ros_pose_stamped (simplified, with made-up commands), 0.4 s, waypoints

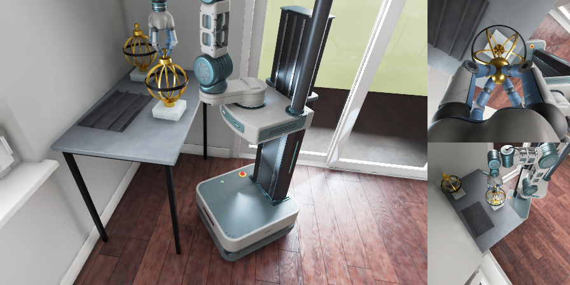R 329 -289 1074, 1 0 -100, -64 77 0, 23, tips 0 -21 157, 21 0 157, 0 21 157, -21 0 157. Base. Camera 653 804 1457, -37 -69 -62, -89 46 2
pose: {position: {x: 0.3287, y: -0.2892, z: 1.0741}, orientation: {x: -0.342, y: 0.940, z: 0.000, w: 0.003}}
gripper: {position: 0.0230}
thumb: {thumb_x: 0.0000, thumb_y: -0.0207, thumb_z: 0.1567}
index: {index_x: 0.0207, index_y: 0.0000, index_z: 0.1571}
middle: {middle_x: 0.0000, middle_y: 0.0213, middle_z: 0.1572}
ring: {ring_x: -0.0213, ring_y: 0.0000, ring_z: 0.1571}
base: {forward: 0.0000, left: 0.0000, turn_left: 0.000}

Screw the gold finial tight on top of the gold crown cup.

pose: {position: {x: 0.3288, y: -0.2893, z: 1.0741}, orientation: {x: -0.343, y: 0.940, z: 0.000, w: 0.003}}
gripper: {position: 0.0313}
thumb: {thumb_x: 0.0000, thumb_y: -0.0256, thumb_z: 0.1572}
index: {index_x: 0.0256, index_y: 0.0000, index_z: 0.1575}
middle: {middle_x: 0.0000, middle_y: 0.0262, middle_z: 0.1576}
ring: {ring_x: -0.0261, ring_y: 0.0000, ring_z: 0.1575}
